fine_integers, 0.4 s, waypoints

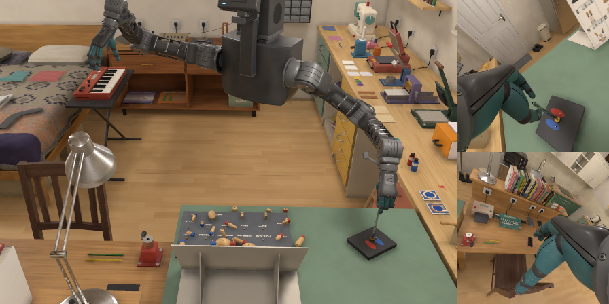R 477 -434 609, 0 0 -100, 100 0 0, 96, tips 15 -12 123, 21 106 124, 4 106 125, -13 107 122. L 274 659 185, 2 -1 -100, -92 -38 -1, 16, tips 15 -25 124, 16 -68 125, 6 -44 73, -10 -40 66. Base. Camera 1622 820 1186, -73 -44 -52, -52 86 0
47726,-43410,60916,-22210,-22210,-3,9600,1496,-1204,12306,2111,10565,12424,395,10633,12532,-1254,10669,12163,27361,65895,18493,-26084,17446,-297,1563,1528,-2521,12393,1550,-6813,12509,635,-4354,7346,-1008,-4023,6591,0,0,0

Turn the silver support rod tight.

47722,-43409,60908,-22207,-22205,-6,9600,1492,-1200,12307,2112,10562,12425,393,10631,12533,-1256,10666,12164,27387,65897,17580,-26055,17456,-284,1409,1458,-2599,12398,1483,-6678,12515,576,-4307,7418,-1007,-4026,6596,0,0,0
